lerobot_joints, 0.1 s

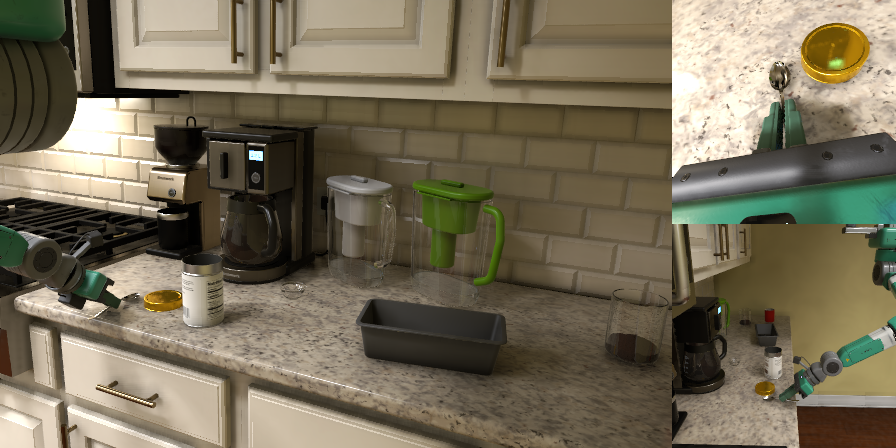R joints -93 75 120 84 107 10 -4, 480 388 18, 76 2 -64, 3 -100 0, 5. Torso joints 290. Camera -300 -469 454, 88 41 -24, 42 -91 3
{"j1.pos": -92.8, "j2.pos": 75.5, "j3.pos": 119.5, "j4.pos": 84.4, "j5.pos": 107.2, "j6.pos": 10.2, "j7.pos": -4.2, "grip.pos": 5, "t1.pos": 290.4}

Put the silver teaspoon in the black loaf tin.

{"j1.pos": -94.4, "j2.pos": 72.8, "j3.pos": 115.1, "j4.pos": 84.9, "j5.pos": 104.2, "j6.pos": 14.7, "j7.pos": 2.9, "grip.pos": 0, "t1.pos": 290.5}
